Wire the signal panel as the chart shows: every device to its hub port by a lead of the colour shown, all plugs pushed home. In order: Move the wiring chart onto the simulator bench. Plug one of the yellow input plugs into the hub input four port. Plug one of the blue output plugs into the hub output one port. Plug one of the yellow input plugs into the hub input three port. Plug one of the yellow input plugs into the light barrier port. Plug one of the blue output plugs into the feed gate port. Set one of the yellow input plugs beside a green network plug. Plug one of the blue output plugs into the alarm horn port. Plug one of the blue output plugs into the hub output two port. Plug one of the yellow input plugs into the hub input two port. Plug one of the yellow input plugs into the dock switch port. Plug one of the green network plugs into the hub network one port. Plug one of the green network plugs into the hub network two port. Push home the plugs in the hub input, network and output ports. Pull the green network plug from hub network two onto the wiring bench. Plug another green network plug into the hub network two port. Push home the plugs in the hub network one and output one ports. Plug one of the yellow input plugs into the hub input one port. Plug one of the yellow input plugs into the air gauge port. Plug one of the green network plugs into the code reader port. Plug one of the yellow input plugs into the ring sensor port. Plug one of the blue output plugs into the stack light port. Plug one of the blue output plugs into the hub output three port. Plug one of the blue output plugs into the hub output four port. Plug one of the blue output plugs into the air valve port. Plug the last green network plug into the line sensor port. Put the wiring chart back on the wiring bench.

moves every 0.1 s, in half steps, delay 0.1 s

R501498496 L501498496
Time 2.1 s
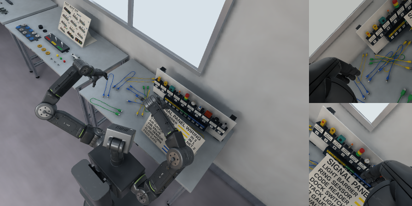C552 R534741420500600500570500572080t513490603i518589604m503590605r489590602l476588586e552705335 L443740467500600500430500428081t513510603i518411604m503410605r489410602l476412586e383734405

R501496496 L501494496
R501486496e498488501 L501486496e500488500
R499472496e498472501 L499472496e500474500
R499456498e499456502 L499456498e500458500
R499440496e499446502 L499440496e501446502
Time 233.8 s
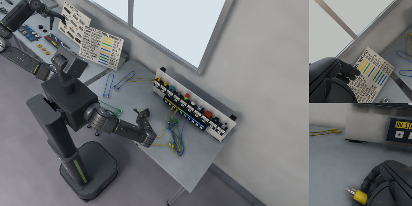C552 R517847488468581549579495560014t514521590i514559592m505537562r492534555l482533550e520772391 L368700544500600500434500425081t513510603i518411604m503410605r489410602l476412586e311694479

Rt500503500i500497500
Rt500505500i501495500
Ri501495500
Ri501495500
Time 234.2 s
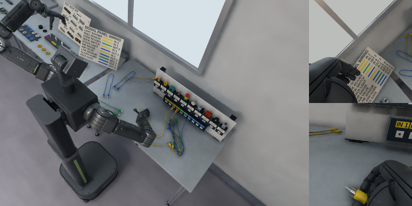C552 R517847488468581549579495560009t515524590i515555592m505537562r492534555l482533550e520772391 L368700544500600500434500425081t513510603i518411604m503410605r489410602l476412586e311694479

Ri500495500
Rt499497501i500495500
Rt499496501i500495500
Rt499499500i500498499
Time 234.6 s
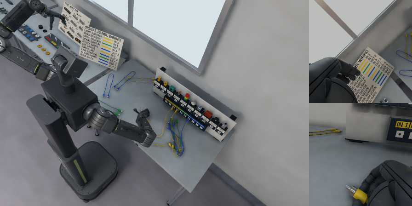C552 R517847488468581549579495560005t515525590i515550592m505537562r492534555l482533550e520772391 L368700544500600500434500425081t513510603i518411604m503410605r489410602l476412586e311694479

Rt500505499i501495497m500500499r500500499l501500499
Rt500509497i502492495m500500497r500500497l501500498
Rt500510496i502491495
Rt500510496m500500497l500500498
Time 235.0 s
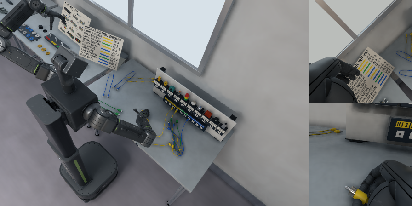C552 R516847488468581549579495561003t515526590i516548591m505537560r492534553l482533548e520772391 L368700544500600500434500425081t513510603i518411604m503410605r489410602l476412586e311694479

Ri501491495m500500497r500500498l500500498
Rr500500498
Rm500500497r500500498l500500498
hold
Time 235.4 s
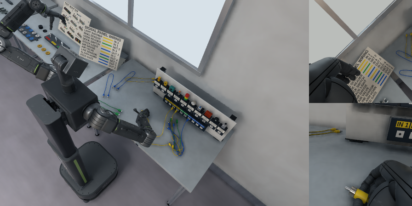C552 R516847488468581549579495561002t515527589i515548591m505537556r492534551l482533546e520772391 L368700544500600500434500425081t513510603i518411604m503410605r489410602l476412586e311694479

Rt501510496m500500498r500500498l500501498
Rm500500498r500500498
hold
R500498497
R502484499m500501499r500501499l500501499
R503464503
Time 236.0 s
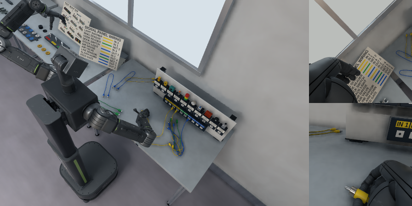C552 R516847488468581549579495560002t515527589i515548591m505537553r492534548l482534544e520772391 L368700544500600500434500425081t513510603i518411604m503410605r489410602l476412586e311694479

R510434518t500506498i501493497
R516410531500502503500t500504499i501496499r499501499
R518414535495512510500
R515432529489522518500i501495497
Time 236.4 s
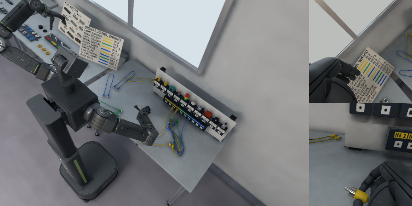C552 R518838491468581549580495560003t514527590i515548592m505538553r492535547l482535543e523767391 L368700544500600500434500425081t513510603i518411604m503410605r489410602l476412586e311694479

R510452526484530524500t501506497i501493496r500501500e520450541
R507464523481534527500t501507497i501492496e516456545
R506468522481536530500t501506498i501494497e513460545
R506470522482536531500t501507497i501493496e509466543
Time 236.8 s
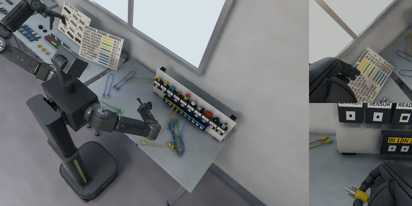C552 R520830495466580548588509547003t514527590i515548591m505538553r491536547l482535543e526759397 L368700544500600500434500425081t513510603i518411604m503410605r489410602l476412586e311694479

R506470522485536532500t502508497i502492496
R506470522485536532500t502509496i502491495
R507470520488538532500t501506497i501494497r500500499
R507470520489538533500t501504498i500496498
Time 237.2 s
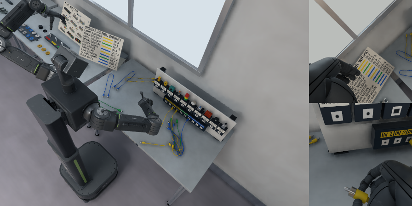C552 R521826499462578549592528528003t515527590i516548591m505538553r491536547l482535543e528755403 L368700544500600500434500425081t513510603i518411604m503410605r489410602l476412586e311694479

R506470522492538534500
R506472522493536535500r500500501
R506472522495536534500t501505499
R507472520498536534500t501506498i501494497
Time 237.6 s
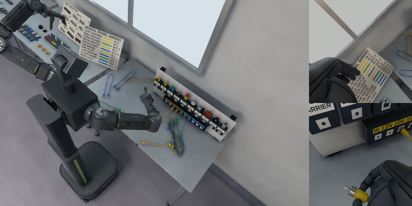C552 R522822503458573554589545508003t515527590i516548591m505538553r492536547l482535543e528753406 L368700544500600500434500425081t513510603i518411604m503410605r489410602l476412586e310694479

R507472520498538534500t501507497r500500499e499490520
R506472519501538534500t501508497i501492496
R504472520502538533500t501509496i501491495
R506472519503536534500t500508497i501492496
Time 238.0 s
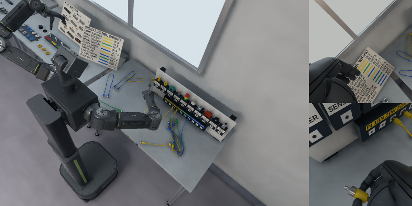C552 R523818506457566562579560491002t515527590i515547591m505538553r492536547l482535543e527752409 L368700544500600500434500425081t513510603i518411604m503410605r489410602l476412586e310694479

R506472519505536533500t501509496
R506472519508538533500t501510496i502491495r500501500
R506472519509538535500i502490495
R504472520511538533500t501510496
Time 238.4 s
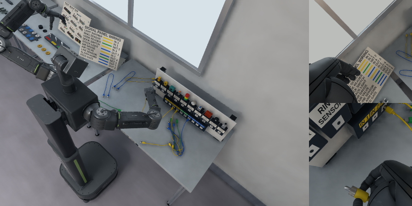C552 R524813510459557572565573479002t515528589i516547592m505538553r492536547l482535543e527752411 L368700544500600500434500425081t513510603i518411604m503410605r489410602l476412586e310694479

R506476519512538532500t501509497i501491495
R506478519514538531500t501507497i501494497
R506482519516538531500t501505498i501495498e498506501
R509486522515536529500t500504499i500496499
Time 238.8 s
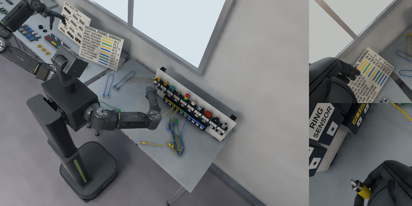C552 R525809514466546582546584472000t515533589i516542589m505538552r492536547l482535543e527753411 L368700544500600500434500425081t513510603i518411604m503410605r489410602l476412586e310694479

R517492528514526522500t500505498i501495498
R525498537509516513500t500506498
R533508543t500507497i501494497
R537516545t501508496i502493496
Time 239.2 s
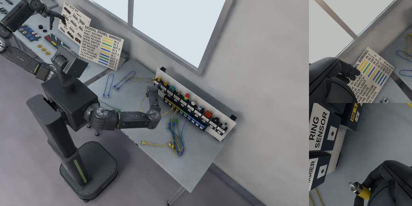C552 R528808519473537589532591473000t515533589i516541590m505538552r492536547l482535543e526754412 L368700544500600500434500425081t513510603i518411604m503410605r489410602l476412586e310694479

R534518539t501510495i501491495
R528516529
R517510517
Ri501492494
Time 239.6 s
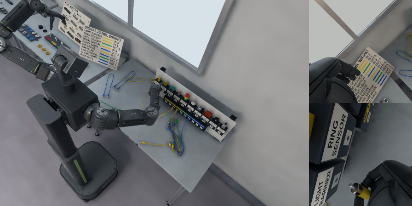C552 R533811525473536589532591473000t515533590i517541591m505538552r492536547l482535543e523756419 L368700545500600500434500425081t513510603i518411604m503410605r489410602l476412586e310694479

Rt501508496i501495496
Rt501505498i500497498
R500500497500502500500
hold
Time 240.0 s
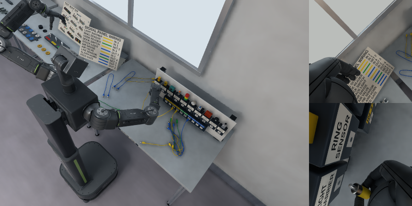C552 R534811526474536590532591473000t514533590i516541591m505538552r492536547l482535543e522757421 L368700544500600500434500425081t513510603i518411604m503410605r489410602l476412586e310694479

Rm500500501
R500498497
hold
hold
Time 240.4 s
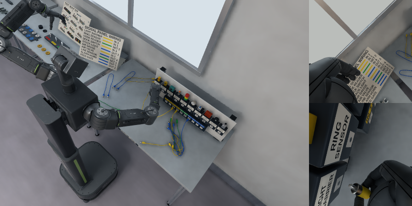C552 R534811526474536590532591473000t514533590i516542591m505538553r492536547l482535543e522757421 L368700544500600500434500425081t513510603i518411604m503410605r489410602l476412586e310694479

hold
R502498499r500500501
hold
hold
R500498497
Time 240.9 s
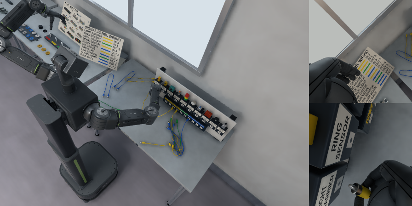C552 R534811526474536590532591473000t514533590i516542591m505538553r492536548l482535543e522757421 L368700544500600500434500425081t513510603i518411604m503410605r489410602l476412586e310694479

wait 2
R472494466500498500500
R450492437497496497500
R444498430492490488500e525482441
R457506442486482478500t501506497i501495497r500500499
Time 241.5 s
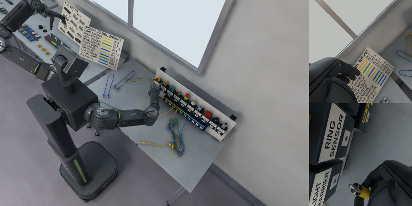C552 R531811523474536589532591472000t514533590i516542591m505538553r492536548l482535543e524757417 L368700545500600500434500425081t513510603i518411604m503410605r489410602l476412586e310694479

R471516461482476468500t501507496i501494496
R482526473481472463500t501508496i501493496
R484532479480472462500t501509495i501492495m500500499
R484536479481472461500t502510494i501492494
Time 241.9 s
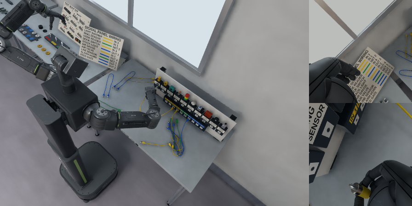C552 R526813515471547583547583470000t514534590i517541591m505538553r492536547l482535543e526754413 L368700544500600500434500425081t513510603i518411604m503410605r489410602l476412586e310694479

R484534479483472459500
R486536478484472458500
R486536478486472457500i502491494
R487536479487472458500
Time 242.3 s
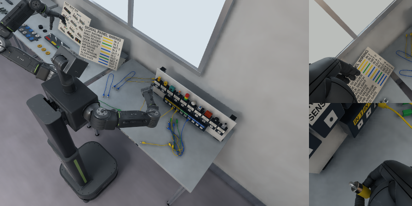C552 R523819512471561574567568471000t514534590i516541591m505538552r492536547l482535543e525754415 L368700544500600500434500425081t513510603i518411604m503410605r489410602l476412586e310694479

R486538481489472457500e495504512
R484538479490474455500
R486538478493474456500e491522505
R486538478493474456500e489534496
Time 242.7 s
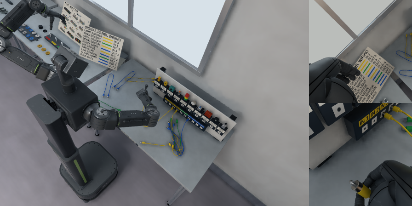C552 R521825509475572565585549478000t514534590i516541591m505538552r492536547l482535543e525755417 L368700544500600500434500425081t513510603i518411604m503410605r489410602l476412586e311694479

R486538478496472456500e486544491
R485540476496472456500e482552486
R483540478499474456500e481556482
R484540479501474456500e479558479
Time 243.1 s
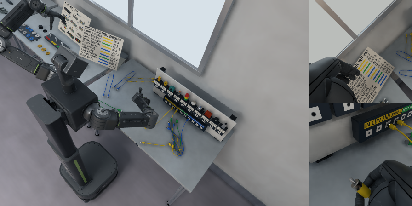C552 R520831505484579560596527490000t514534590i516541591m505538552r492536547l482535543e523761416 L368700544500600500434500425081t513510603i518411604m503410605r489410602l476412586e311694479

R486542481503476460500
R487544482502480466500
R491548487503486476500t502509495i501493495e476544491
R495552491t502505497i501495497e474546491
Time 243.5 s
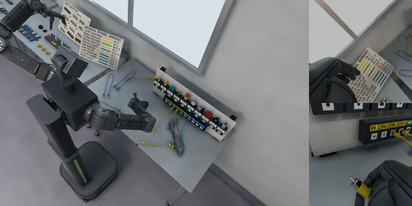C552 R518838503493581558600506503000t514534590i516541591m505538552r492536547l482535543e520768413 L368700544500600500434500425081t513510603i518411604m503410605r489410602l476412586e311694479

R499548493t501504498i500496498e476540494
R500538494m500500501e482530497
R499524496
hold
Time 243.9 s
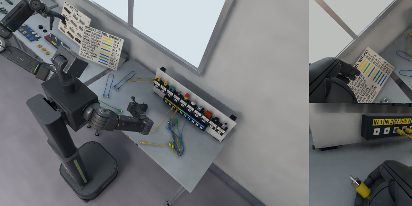C552 R517845502496581559600500507000t514533590i516541591m505538552r492536547l482535543e516774412 L368700544500600500434500425081t513510603i518411604m503410605r489410602l476412586e310694479

hold
hold
hold
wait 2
Rt501503498i500498498m500500501r500499501l500499501
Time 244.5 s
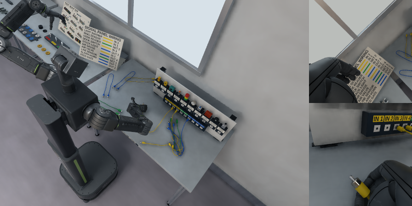C552 R517847502496581559600500507000t514533590i516542591m505538553r492536547l482535543e516776412 L368700544500600500434500425081t513510603i518411604m503410605r489410602l476412586e311694479

Rt501497499i500505499m500500503r500498503
Rt500490501i498513500m500498506r500499504l501498505
Rt500488501i498515501m500499505r500499506l500499504
Ri498513500m500500504
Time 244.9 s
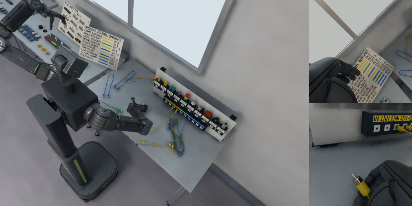C552 R517847502496581559600500507003t514528591i515551592m505536556r492535551l482533546e516776412 L368700544500600500434500425081t513510603i518411604m503410605r489410602l476412586e311694479

Ri499508499m500501507r500499504l500500501
Ri500502500m500500504l500500501
Ri500499500l501499502
Rl500500501
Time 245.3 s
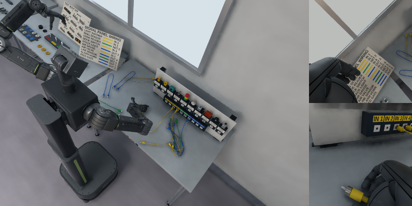C552 R517847502496581559600500507014t514521591i514560592m505537563r492534555l482533548e516776412 L368700544500600500434500425081t513510603i518411604m503410605r489410602l476412586e311694479

Rl500500501
Ri500499500l500500501
hold
R502490496
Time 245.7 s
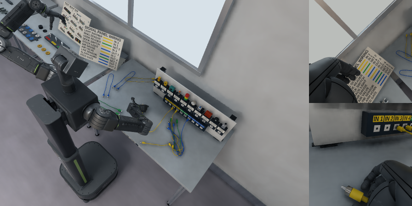C552 R517847502496581559600500507014t514521591i514558592m505537562r492534556l482533550e516776412 L368700544500600500434500425081t513510603i518411604m503410605r489410602l476412586e311694479

R502472490
R502460469
R504458438
R505466427
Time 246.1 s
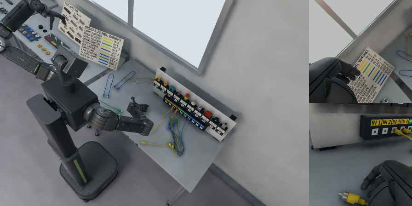C552 R517843500496581559600500506013t514521591i514558592m505537562r492534556l482533550e517774411 L368700545500600500434500425081t513510603i518411604m503410605r489410602l476412586e311694479

R504478441
R502490466
hold
hold
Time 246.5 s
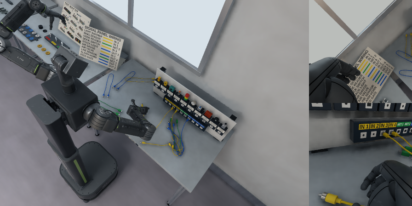C552 R518840491496581559600500507013t514521591i514558592m505537562r492534556l482533550e520772402 L368700544500600500434500425081t513510603i518411604m503410605r489410602l476412586e311694479

hold
hold
hold
hold
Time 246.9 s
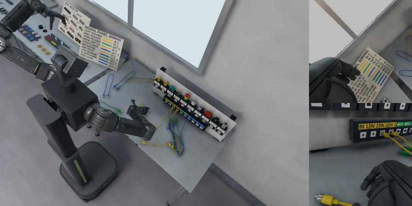C552 R518840491496581559600500507013t514521591i514558592m505537562r492534556l482533550e520772401 L368700544500600500434500425081t513510603i518411604m503410605r489410602l476412586e311694479

hold
R499500498
hold
hold
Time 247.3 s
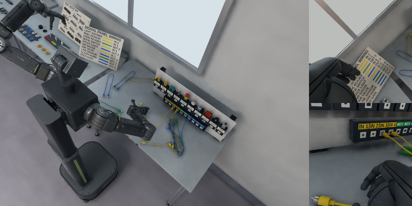C552 R518840491496581559600500507013t514521591i514558592m505537562r492534556l482533550e520772401 L368700544500600500434500425081t513510603i518411604m503410605r489410602l476412586e311694479

hold
hold
hold
hold
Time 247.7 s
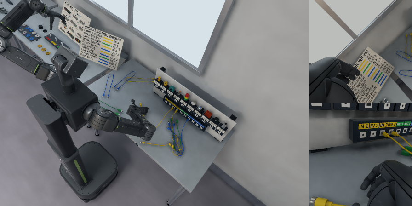C552 R518840491496581559600500507013t514521591i514558592m505537562r492534556l482533550e520772402 L368700544500600500434500425081t513510603i518411604m503410605r489410602l476412586e311694479

hold
hold
hold
hold
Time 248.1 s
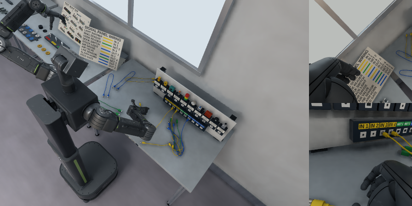C552 R518840491496581559600500507013t514521591i514558592m505537562r492534556l482533550e520772402 L368700544500600500434500425081t513510603i518411604m503410605r489410602l476412586e311694479

hold
hold
hold
hold
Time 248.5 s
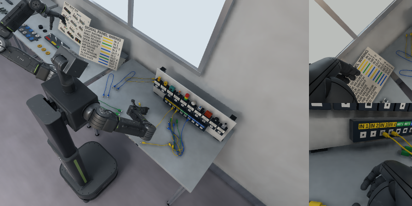C552 R518840491496581559600500507013t514521591i514558592m505537562r492534556l482533550e520772402 L368700544500600500434500425081t513510603i518411604m503410605r489410602l476412586e311694479

hold
hold
hold
hold
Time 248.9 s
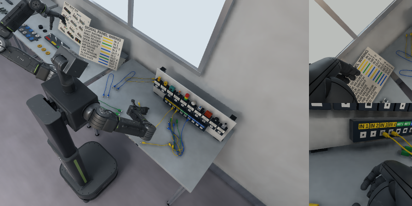C552 R518840491496581559600500507013t514521591i514558592m505537562r492534556l482533550e520772402 L368700544500600500434500425081t513510603i518411604m503410605r489410602l476412586e311694479

hold
R493500519500488497500e500494518
R484502543500478494500e498496534
R478504562502468493500e496496546
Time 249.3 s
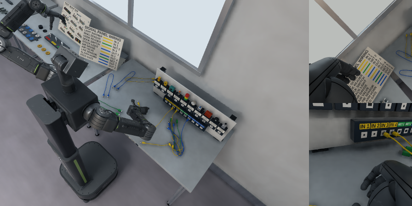C552 R517840492495581559600499509013t514521591i514558592m505537562r492534556l482533550e520772402 L368700544500600500434500425081t513510603i518411604m503410605r489410602l476412586e311694479

R476506569502464493500
R479512564500466494500
R481518551500472494500
R488526535
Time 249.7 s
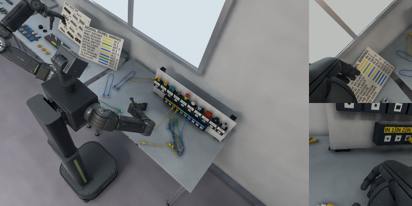C552 R514842503488581557596496526013t514521591i514558592m505537562r492534556l482533550e519771409 L368700545500600500434500425081t513510603i518411604m503410605r489410602l476412586e311694479

R493530519
R495528510
R498522504
R498514501
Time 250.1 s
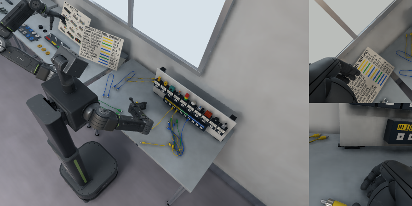C552 R513846507486581557595495531013t514521591i514558592m505537562r492534556l482533550e517774413 L368700544500600500434500425081t513510603i518411604m503410605r489410602l476412586e311694479

Rt500499500
Rt499499500
Rt499501500i500497500
Rt499504501i500495500
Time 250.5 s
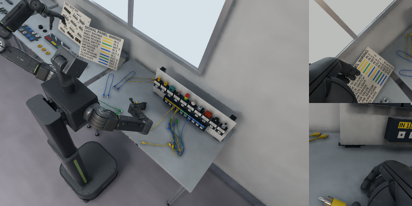C552 R513847507486581557595495531013t515521590i514558592m505537562r492534556l482533550e516775413 L368700544500600500434500425081t513510603i518411604m503410605r489410602l476412586e311694479

hold
Ri501495500
Rt499502500i501495500
R502504499t499502500i501495500
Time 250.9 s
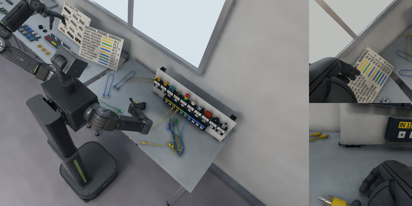C552 R512847507486581557595495532007t516525590i515552592m505537562r492534556l482533550e516775413 L368700544500600500434500425081t513510603i518411604m503410605r489410602l476412586e311694479

Rt499503500i501495500
Ri500495500
Rt498503501i500495500
Rt498503500i500495499
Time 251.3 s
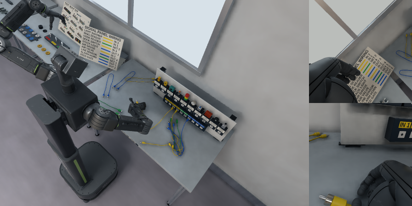C552 R512847507486581557595495531002t516527590i516546592m505537562r492534556l482533550e516775413 L368700544500600500434500425081t513510603i518411604m503410605r489410602l476412586e311694479

Rt499504500i501495499
Rt499504500i501495499
Rt499504500i501496499
Rt498504500
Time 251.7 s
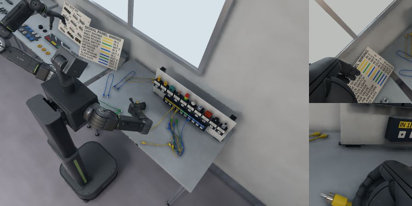C552 R512847507486581557595495531000t516530590i517541591m505537562r492534556l482533550e516775413 L368700544500600500434500425081t513510603i518411604m503410605r489410602l476412586e311694479

Rt498505500
hold
Rt499505500
Rt499501499
